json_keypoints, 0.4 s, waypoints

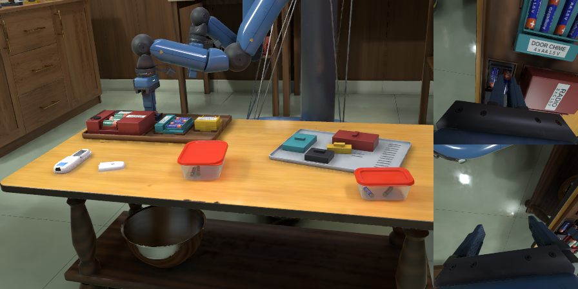R 387 -79 103, 25 11 -96, 11 98 14, 94. L 588 170 48, 0 -1 -100, 51 86 -1, 13. Base. Camera 712 1750 505, -20 -91 -36, -97 24 -6
{"right": {"points": [357.8, -92.3, 218.1, 381.1, -135.2, 94.5, 393.6, -23.1, 110.5]}, "left": {"points": [587.4, 170.6, 167.5, 596.1, 183.8, 47.4, 579.2, 155.5, 47.6]}, "base": [0.0, 0.0, 0.000]}

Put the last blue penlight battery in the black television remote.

{"left": {"points": [586.5, 170.9, 159.5, 596.3, 184.0, 39.4, 579.1, 155.9, 39.5]}, "base": [0.2, -0.1, -0.001]}
